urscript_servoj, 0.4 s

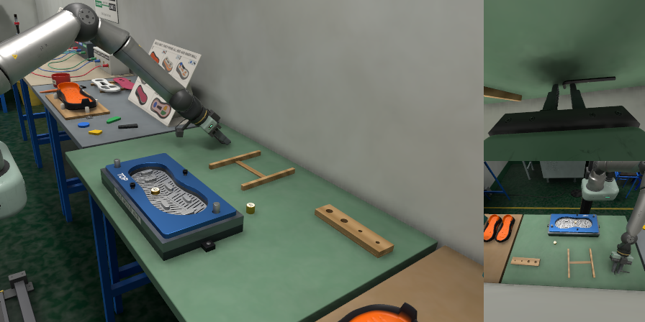R joints -26 63 -28 81 -42 -2 -103, 790 61 16, 69 -15 -71, 21 98 0, 22. Torso joints 519. Base. Camera 44 -1019 538, 55 72 -42, 81 -59 4
servoj([-0.4613, 1.1062, -0.4843, 1.4179, -0.7361, -0.0304, -1.7984])
rq_move(205)
set_torso([0.519])
set_base([0.000, 0.000, 0.0000])

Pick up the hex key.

servoj([-0.4633, 1.1105, -0.4883, 1.4159, -0.7343, -0.0330, -1.7960])
rq_move(255)
